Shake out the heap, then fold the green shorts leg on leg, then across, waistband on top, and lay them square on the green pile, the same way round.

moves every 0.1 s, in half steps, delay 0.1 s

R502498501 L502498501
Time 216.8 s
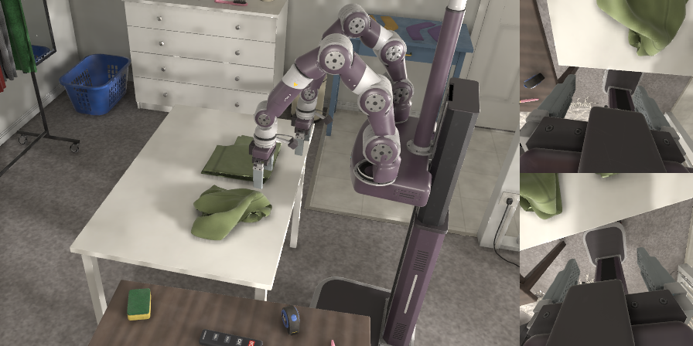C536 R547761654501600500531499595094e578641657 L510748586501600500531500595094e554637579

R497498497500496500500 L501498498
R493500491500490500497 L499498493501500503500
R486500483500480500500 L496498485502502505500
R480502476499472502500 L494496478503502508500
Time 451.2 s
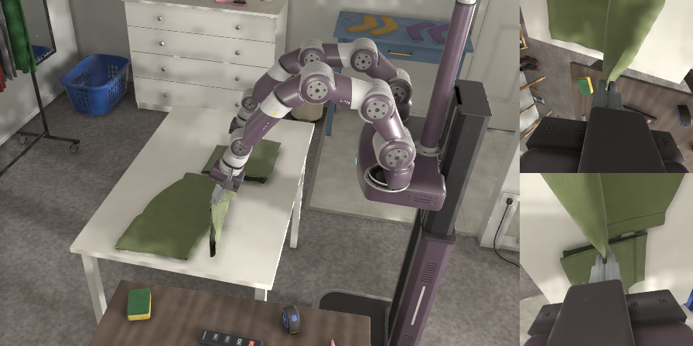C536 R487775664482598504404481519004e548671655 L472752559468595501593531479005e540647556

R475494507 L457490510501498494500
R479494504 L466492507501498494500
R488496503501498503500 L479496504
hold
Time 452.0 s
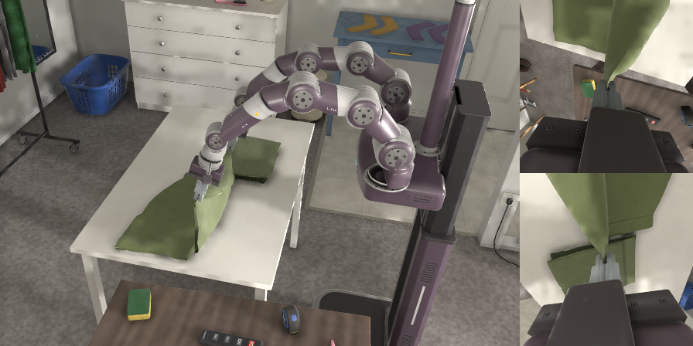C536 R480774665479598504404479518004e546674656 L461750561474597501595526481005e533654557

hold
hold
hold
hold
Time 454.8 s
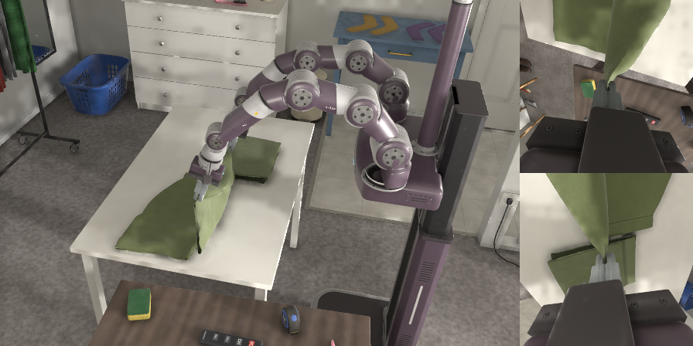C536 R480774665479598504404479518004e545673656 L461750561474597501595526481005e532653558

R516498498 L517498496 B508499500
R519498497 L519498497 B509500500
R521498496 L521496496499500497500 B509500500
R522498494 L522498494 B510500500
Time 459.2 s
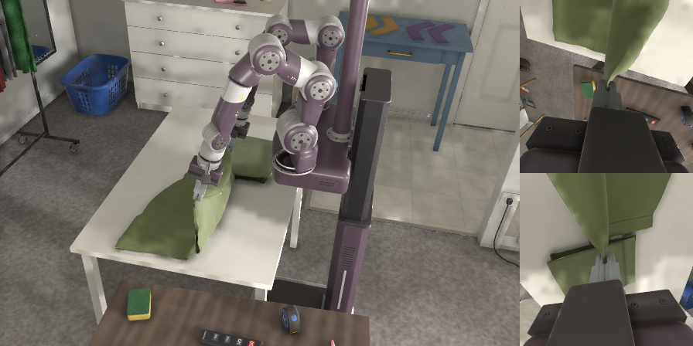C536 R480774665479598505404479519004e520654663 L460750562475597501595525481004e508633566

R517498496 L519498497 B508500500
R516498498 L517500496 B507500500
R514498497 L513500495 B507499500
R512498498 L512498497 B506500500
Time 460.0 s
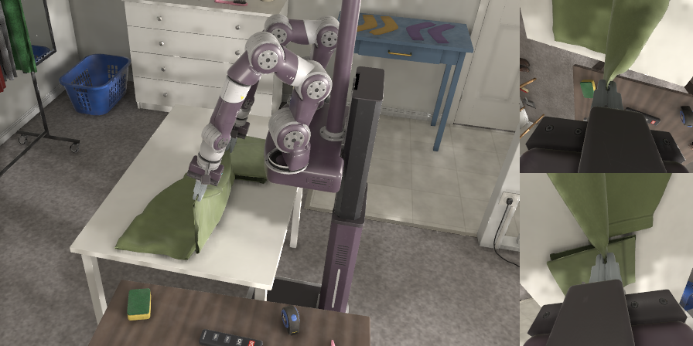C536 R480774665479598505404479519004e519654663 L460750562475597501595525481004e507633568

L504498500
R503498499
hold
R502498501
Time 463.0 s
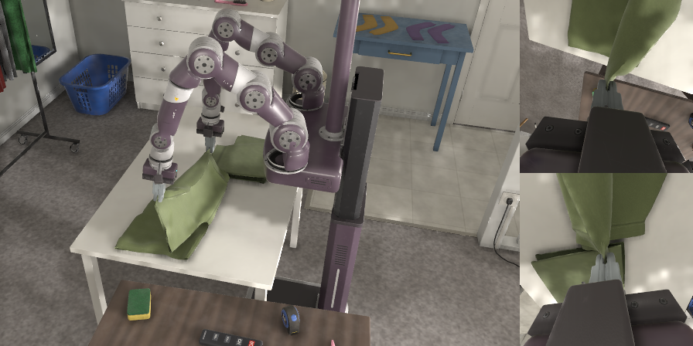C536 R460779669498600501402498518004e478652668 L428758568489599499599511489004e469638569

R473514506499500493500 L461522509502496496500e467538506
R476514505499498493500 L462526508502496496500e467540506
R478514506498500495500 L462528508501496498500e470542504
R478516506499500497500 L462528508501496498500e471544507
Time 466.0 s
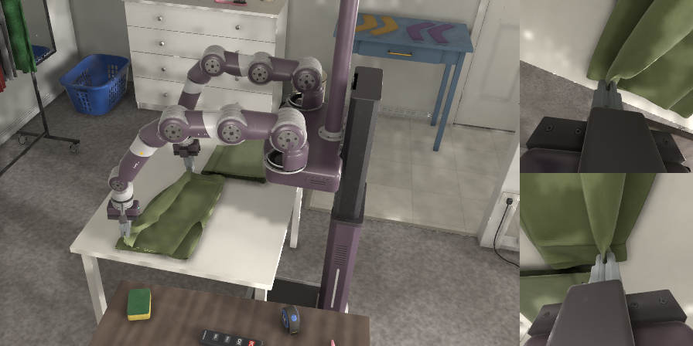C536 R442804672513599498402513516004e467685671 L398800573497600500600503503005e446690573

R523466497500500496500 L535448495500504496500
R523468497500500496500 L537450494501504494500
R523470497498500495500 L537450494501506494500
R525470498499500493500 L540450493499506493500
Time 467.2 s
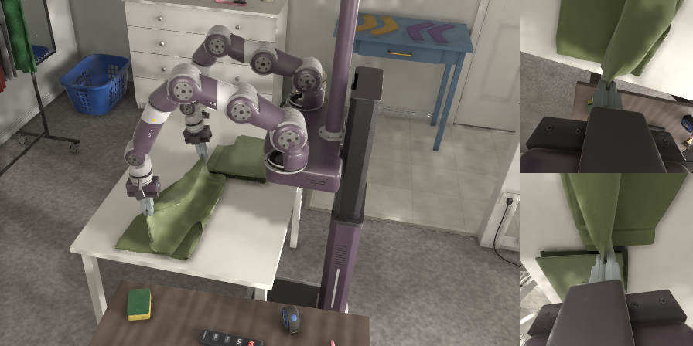C536 R456787670522597496404523517004e471667670 L421772569507600501599493492004e455656570

R530476496499502493500 L548456490500504489500
R528474495 L548456490501504487500
R528476495498500495500 L549456493503504488500
R528478495499500493500 L549456493503506488500
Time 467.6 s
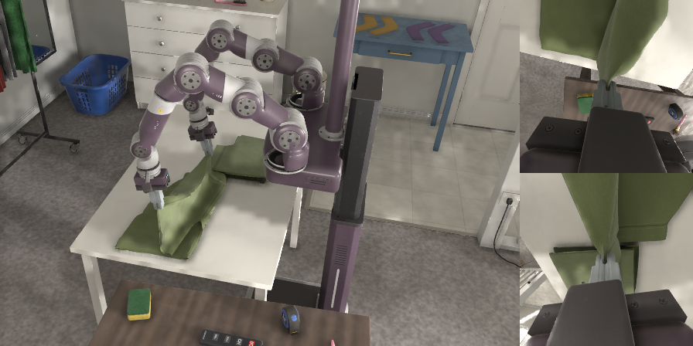C536 R462782668525597496405526517004e473661669 L431764567515599501598486490004e460648568

R530480496499500493500 L550460491500506489500
R530480496 L552462490500504489500
R533482494500500496500 L554466491503504488500
R535484493499500493500 L554468491503506488500
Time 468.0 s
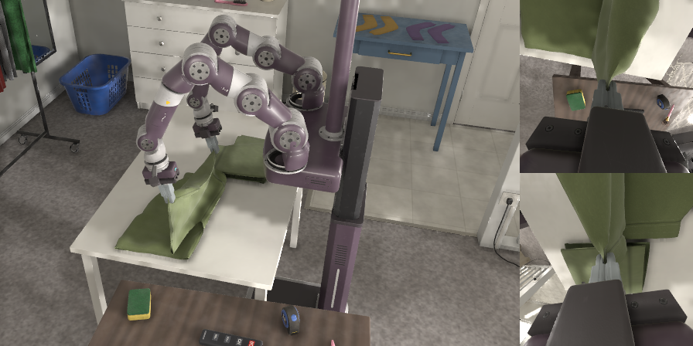C536 R467778667529596495406529517004e475657669 L440755565521598502597479486004e466641567

R537488494 L557472489503506488500
R539490495498502495500 L559478488504504491500
R540494493499502493500 L561488489504504491500
R537500494499500493500 L559496490504506491500
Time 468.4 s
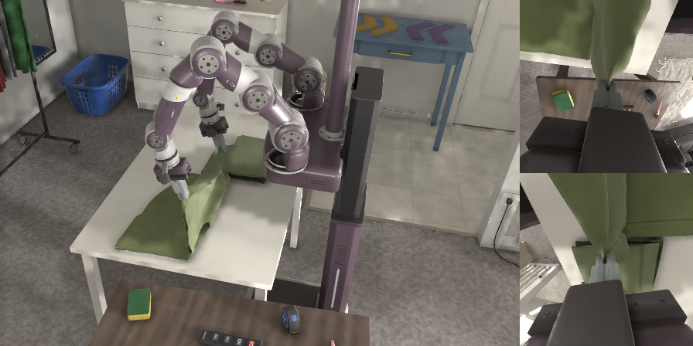C536 R475775666532595494407533517004e476654668 L452750563528596503595473482004e472635565

R531504494499500493500 L545504491504504491500
R523506497 L533508494502502494500
R513504499 L519506497502502496500
R506500501501500498500
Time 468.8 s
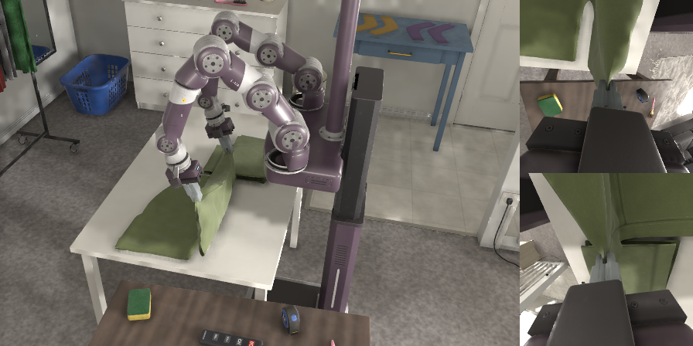C536 R481776665536593493409537517004e476655668 L461751561533594506593469479004e473634563

hold
hold
hold
hold
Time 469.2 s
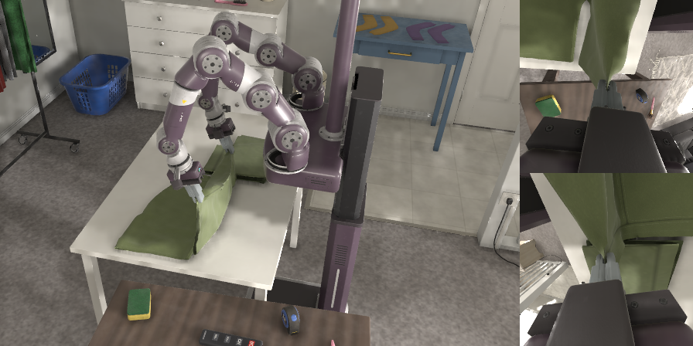C536 R481776665537593494409537518004e476655668 L462751561534594506592468478004e473634563

hold
hold
hold
hold
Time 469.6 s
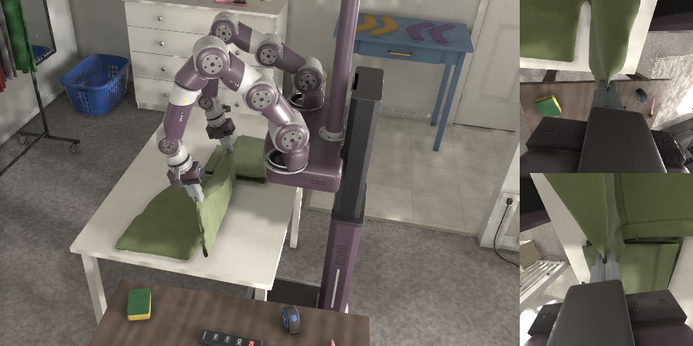C536 R481776665537593494409537518004e476655668 L462751561534594506592468478004e473634563

hold
hold
hold
hold
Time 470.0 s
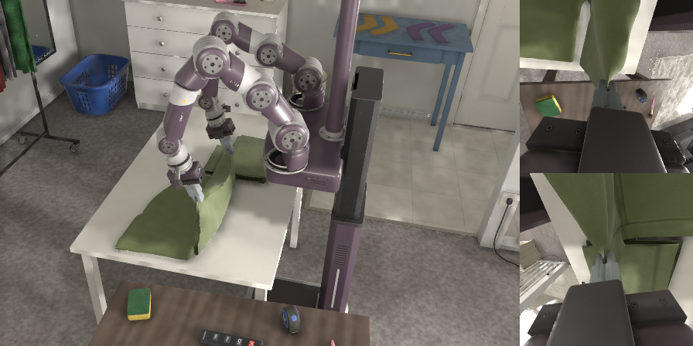C536 R481776665537593494409537518004e476655668 L462751561534594506592468478004e473634563

hold
hold
hold
hold
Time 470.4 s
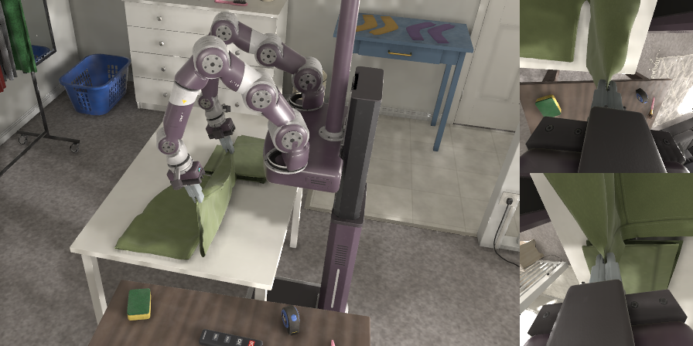C536 R481776665537593494409537518004e476655668 L462751561534594506592468478004e473634563

hold
hold
hold
hold
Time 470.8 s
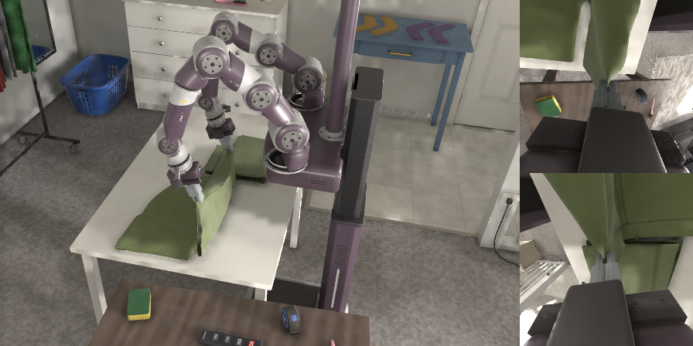C536 R481776665537593494409537518004e476655668 L462751561534594506592468478004e473634563

hold
hold
hold
hold
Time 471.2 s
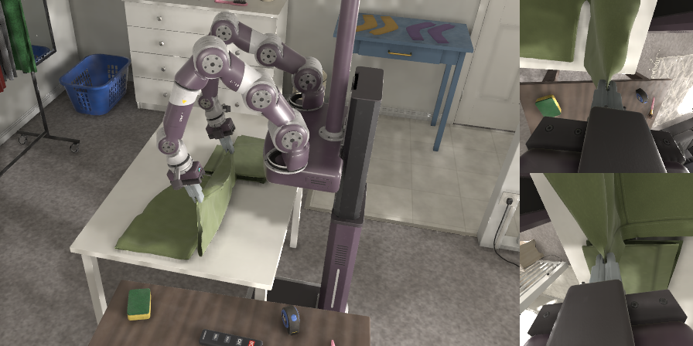C536 R481776665537593494409537518004e476655668 L462751561534594506592468478004e473634563

hold
hold
hold
hold
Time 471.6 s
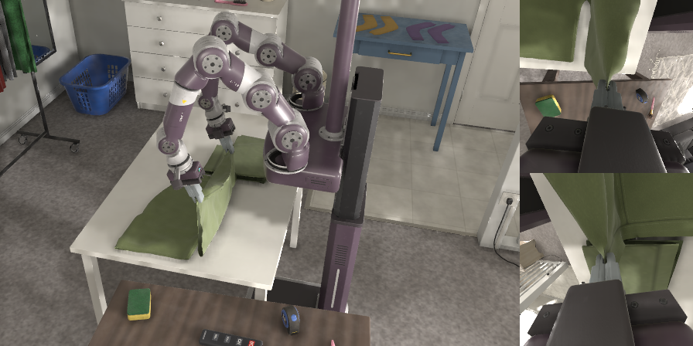C536 R481776665537593494409537518004e476655668 L462751561534594506592468478004e473634563

R502498501498500499500 L502498501
R499498502 L495500502
R495500502 L482504506498498499500
R488502503 L473510508497498501500
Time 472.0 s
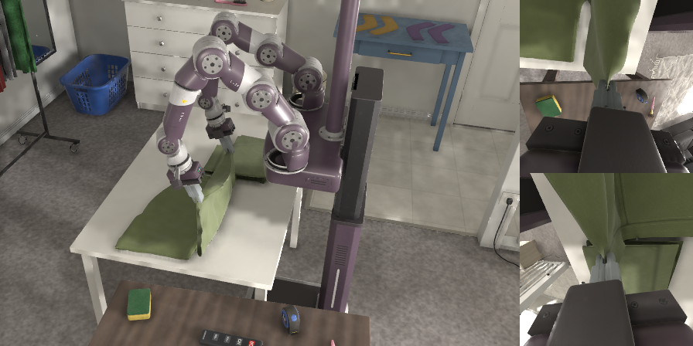C536 R481776665537593493409538517004e476655668 L462751561534594506592468478004e473635563

R483504504 L464514508497496501500
R483506504 L462520508497496501500
R482512506 L464526508497498501500
R482514506 L466528507497498501500
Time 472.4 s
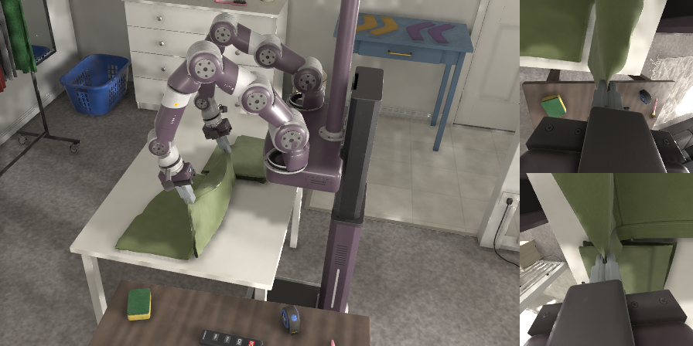C536 R478777665537593493409538517004e475657668 L454755563534594505593467481004e468639564

R481514505 L468528508497496503500
R481516505 L468530508497496503500
R481516505 L468530508497498503500
R478516506 L466530507497498503500
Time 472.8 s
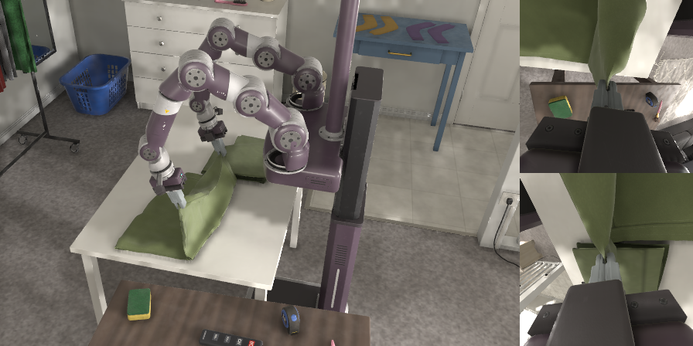C536 R473781666537593493409538517004e473661669 L447761564533594503593468483004e462646565

R478514506 L467530506498496504500
R480516507 L469530506498496506500
R481516505499498502500 L469530506
R481516505 L468530508498498506500
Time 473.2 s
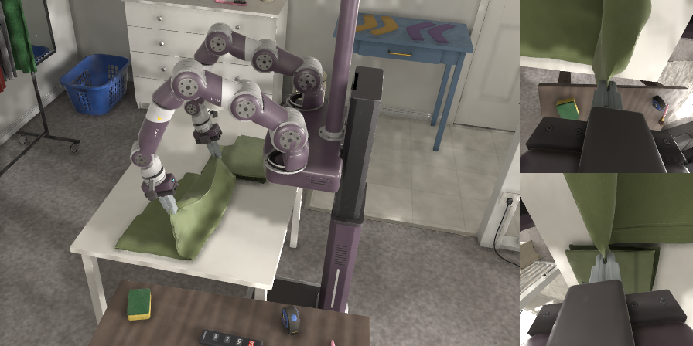C536 R468785667537593493409538517004e471666670 L440768565531595502594469486004e457653567

R481516505 L468530508498496506500
R481518505501500503500 L468530508498496506500
R482518506 L469532506498496506500
R482518506 L469532506498496506500
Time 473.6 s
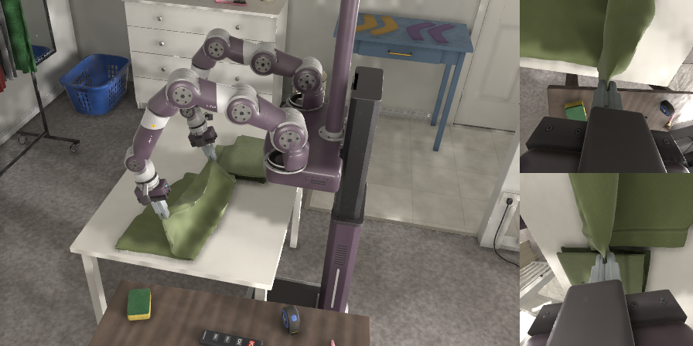C536 R464788668537593493409537516004e470670670 L432775567528596502595472489004e453661568

R482518506499500502500 L468530508498498506500
R480518507 L468530508499498506500
R480518507501500503500 L468530508499496506500
R481518505501500503500 L471532507498496506500
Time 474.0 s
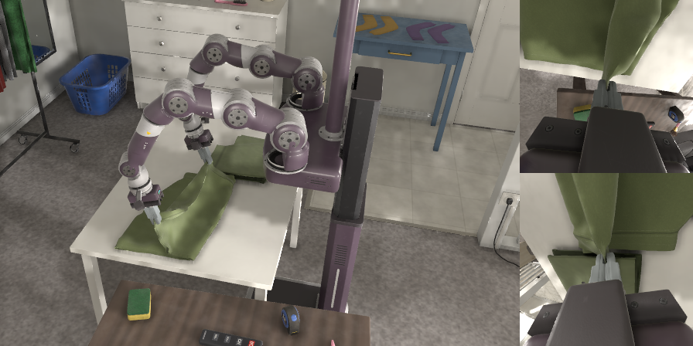C536 R459793669536593493408536516004e469676671 L425782568525597501596475491004e450669569

R481516503500498504500 L471532507498496506500
R481516505 L469530506499496508500
R480516507500500504500 L466530507498496510500
R480518507500500504500 L466530507498498510500
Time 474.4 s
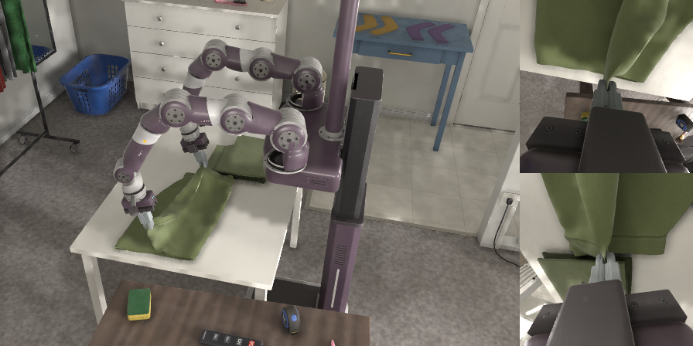C536 R455797670534594494407534516004e468680671 L419789569522598501597478494004e448677570

R481518505500500504500 L468532508500498511500
R481518505500500504500 L468532508500496511500
R481516505502500505500 L468530508499496508500
R481518505 L468530508498496510500
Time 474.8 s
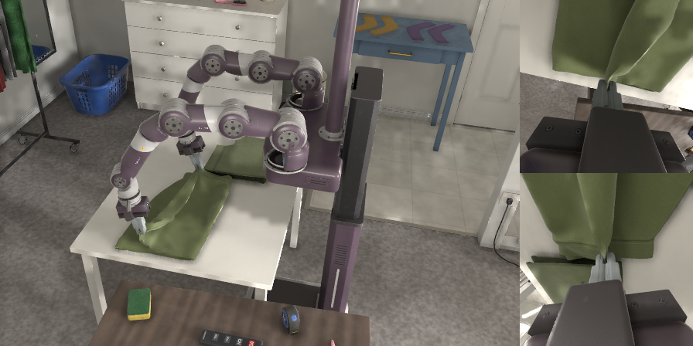C536 R450801670531595494407532516004e467686671 L411797571515599500599485496004e447685571

R480518507502498505500 L466530507499496513500
R480518507501498507500 L466530507501496513500
R478518506501500509500 L467530506501496513500
R483516504501500507500 L473524506499496513500
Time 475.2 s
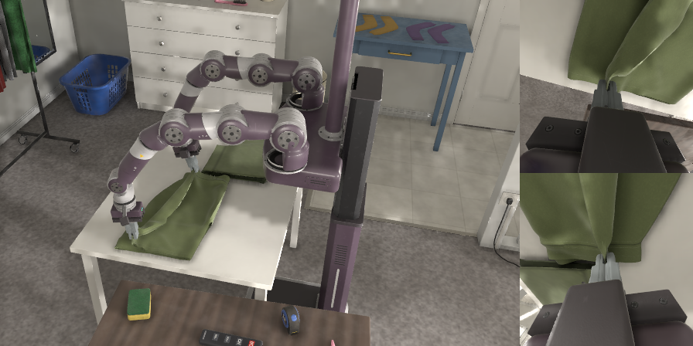C536 R445805672528596495405528516004e467691671 L404803572508600500600492499004e446694572

R488510503499500506500 L481516505500498511500
R495504502500500504500 L490506502
hold
hold
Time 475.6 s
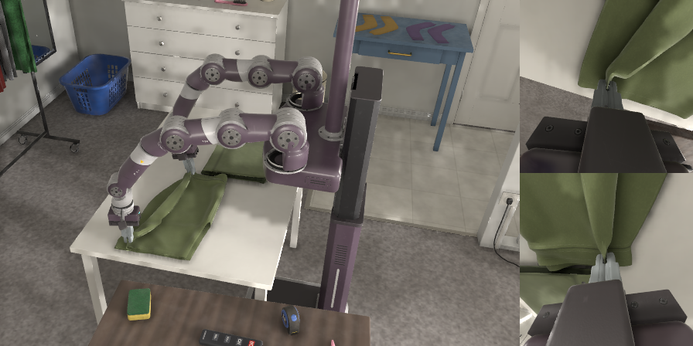C536 R442808672524597495404525516004e467693671 L399808573502600500600498500004e447700573

hold
R500502500 L500502500499498502500
R497506501500500504500 L497506501498498504500
R497508501502500505500 L495510502
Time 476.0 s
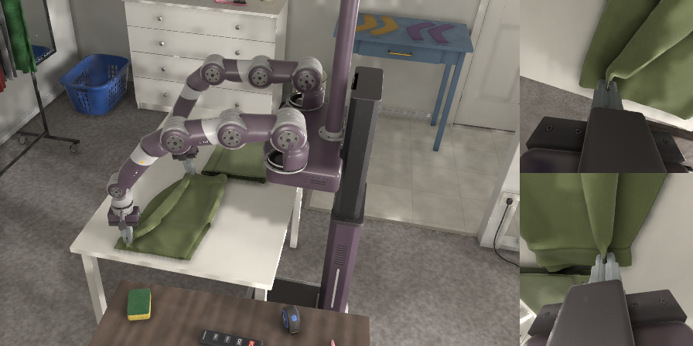C536 R442808672524597496404524516004e467694671 L399808573501600500600499501004e447700573

R499506502502498505514 L495508502498498504514
R499504502 L497504501
R502500501501500503500
hold
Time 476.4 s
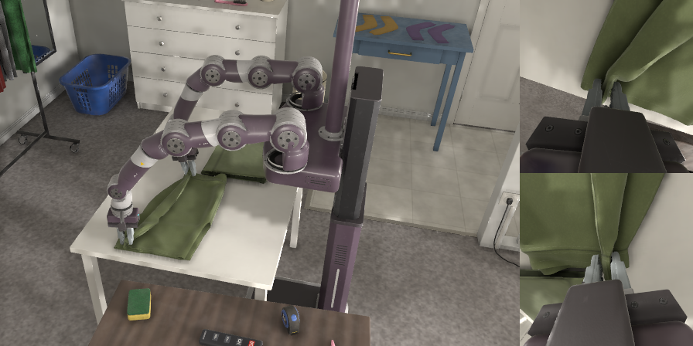C536 R441810672521598497404521515018e467694671 L398810573500600499600500502018e447702573

hold
hold
hold
hold
hold
R502498501
hold
hold
R502498501
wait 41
R502498501500500500504 L502498501502500501504
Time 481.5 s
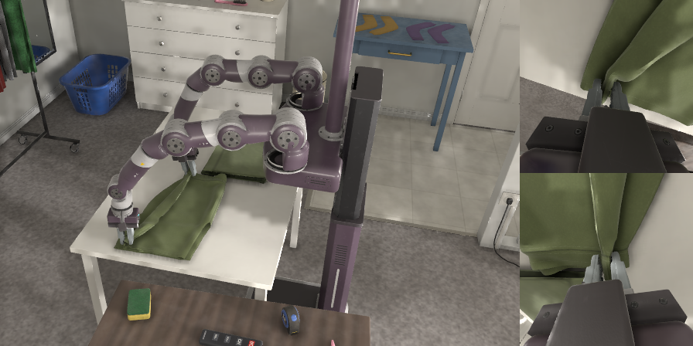C536 R441810672521598497403521516018e467694671 L398810573500600499600500502018e447702573

R495498502500500504500 L495498502502500505500
R488498503501500509500 L488496503500500511500
R485498504501500509500 L485496504499498513500
R485498504501500509500 L483496504501498513500
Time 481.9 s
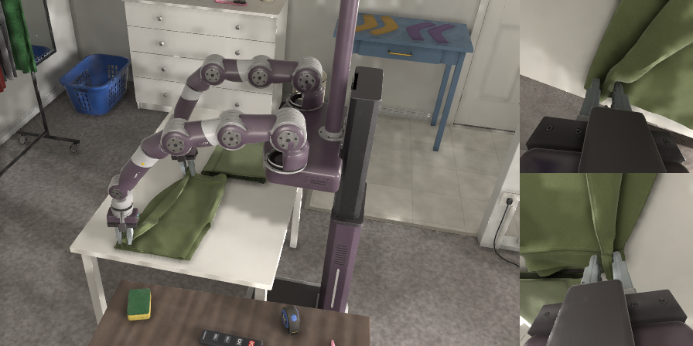C536 R439810673517599497403517516022e467694671 L396810574495600500600505502022e447702573

R483498504502500510500 L483498504501498513500
R485498504502500510504 L483498504501498513504
R485496504502500510500 L485494504502498512500
R487492505502500510500 L485490504500498511500
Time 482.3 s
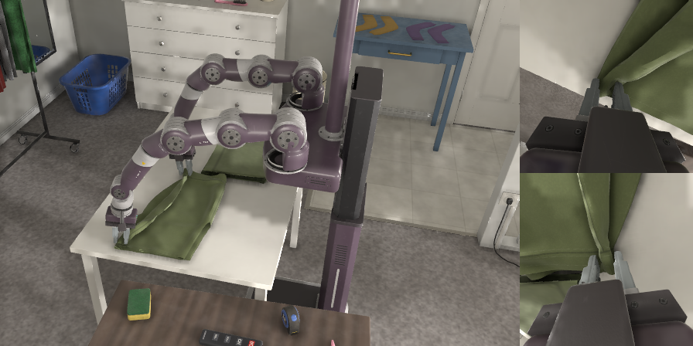C536 R436810673511599498402511516026e467693671 L392810575486599500599514503026e447701574

R488490503502498510500 L485490504500498511500
R486490503502498512500 L487490505501500509500
R486490503500500511500 L488490503501500509500
R488488503501500509514 L488488502501498509514
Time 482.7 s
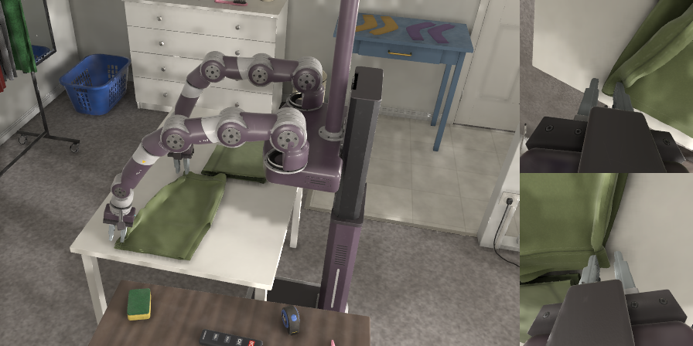C536 R432808674503600500401503515026e467691671 L388808575479598500598521504026e447700574

R497476503501500507500 L497476501501498507500
R504462500501500507500 L509462499
R512456498501500507500 L514454497500502500500
R512454498502500505500 L516454498
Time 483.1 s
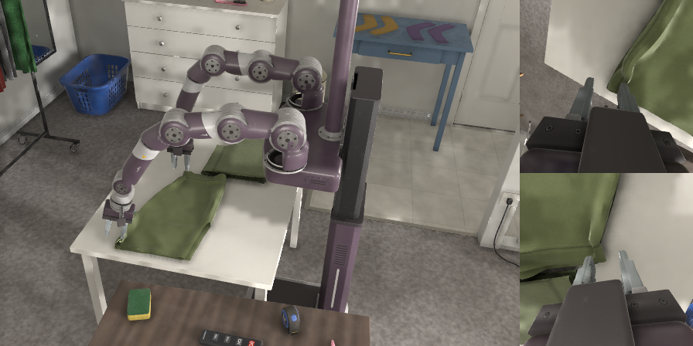C536 R432803674498600500401498516040e467685671 L388803575475597501597525505040e447694574

R512454498500500504500 L514452497
R509454499500500504500 L514454497
R509456499502500505500 L513456499498502499500
R509458499502500505500 L513458499
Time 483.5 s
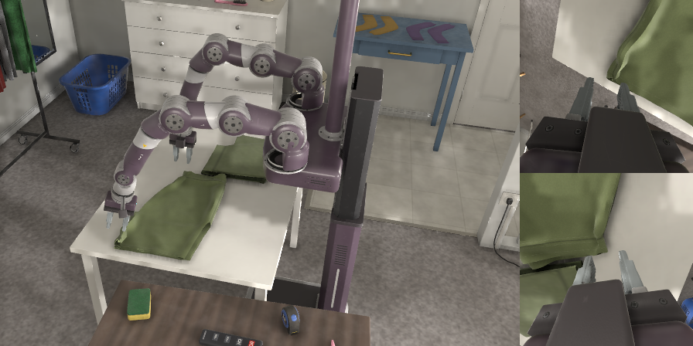C536 R433793674493600501401493515040e469675671 L391794575475597501597525504040e447683574

R509474499 L509472499
R504490500 L504488500500500500500
hold
L502498501
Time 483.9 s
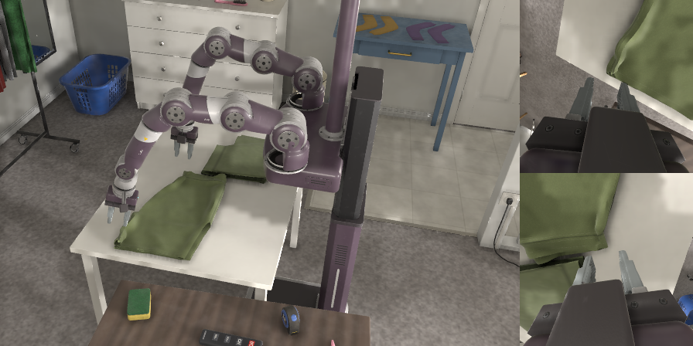C536 R434789674492600502402491515040e470669670 L392789575475597500597525503040e448678574

R502498501
R504498502499498502500 L511498509500498500500
R506498502500494500500 L523498523501494498500
R508498506501488498500 L538498543502490496500
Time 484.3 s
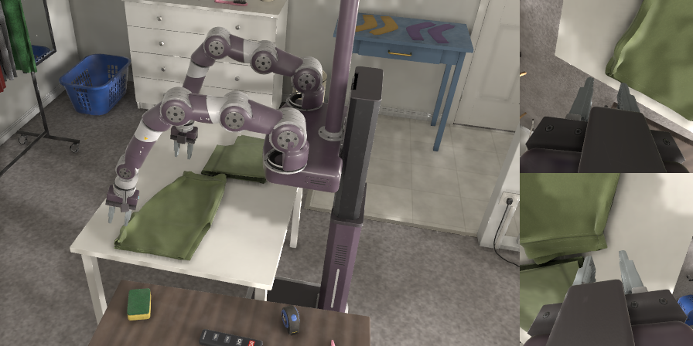C536 R434789674491600502401491514040e470669670 L393789576476597500597524504040e448677574

R508500508501484498500 L552500557502488494500
R509500508499480497500 L559500566502486494500
R510500507499480497503 L562500568501484494500
R508498506501480498500 L562498568501484494500
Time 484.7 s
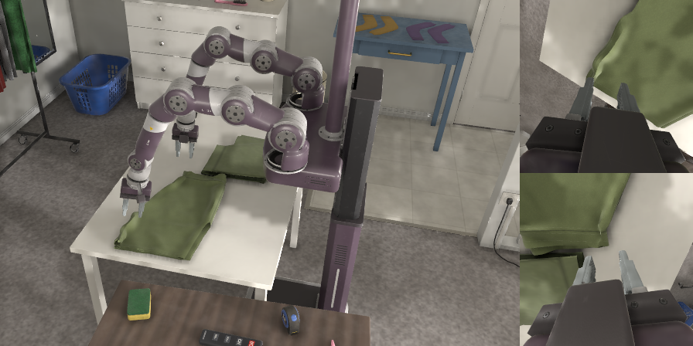C536 R436789675493600501400493502040e471669672 L403789588479598499597521514040e450673582

R508500508501480498500 L562500568502484494500
R509500508501480498500 L560500567503484493500
R510500507501480498500 L562500568503484493503
R508498506501480498500 L562500568503486493500
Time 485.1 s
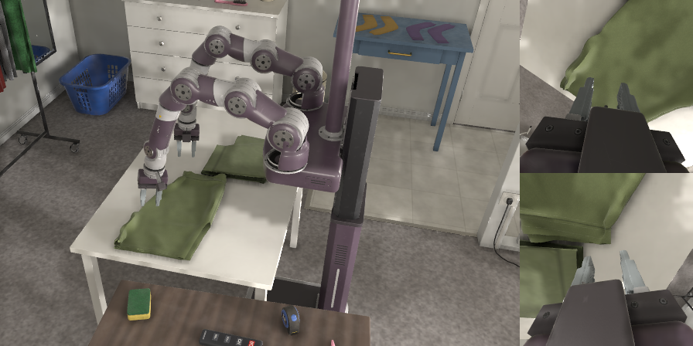C536 R437790677495600500401495487043e471669673 L415790602484599498595516525041e454670593

R510500507501480498500 L562500568502486494500
R510500507501480498500 L563502566503484493500
R510500507501480498503 L560500567503484493500
R508498506501480498500 L560500567503484493500
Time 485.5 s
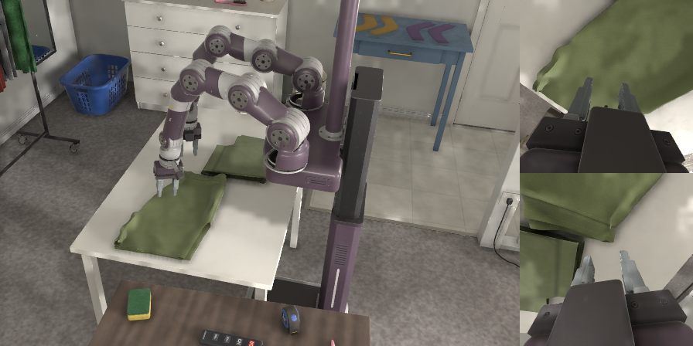C536 R439790678496600500404496473044e471669674 L428790616488599498593512536043e460669604

R508500506501480498500 L562500568502484494500
R508500506501480498500 L562500568504484495500
R510500507501480498500 L562500568505486493500
R510498507501480498500 L561500565503486493500
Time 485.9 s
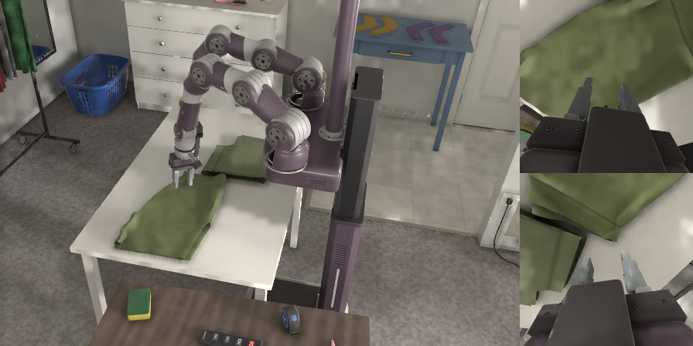C536 R440790680498600499409498459046e471669675 L440790631492600498588508546043e466668614

R508498506501480498500 L560500567503484493500
R508500506501480498500 L560500567503484493500
R508500506501480498500 L562500568503484493500
R507500505501484498500 L552498557503488493500
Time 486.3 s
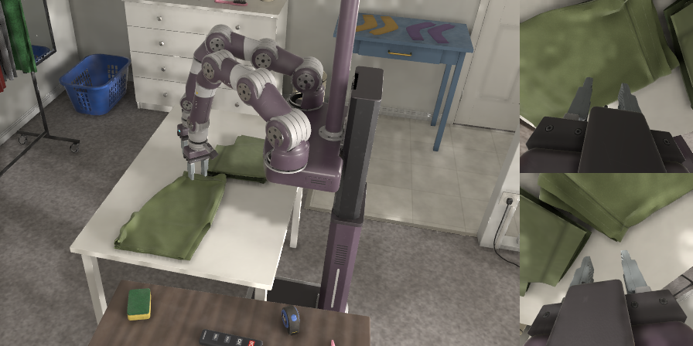C536 R442790681499600499416499446046e471669676 L453790645497600498583504556043e474669624

R505498504501488498500 L540498543504490495500
L524498525503494497500
R503498499500496500500
hold
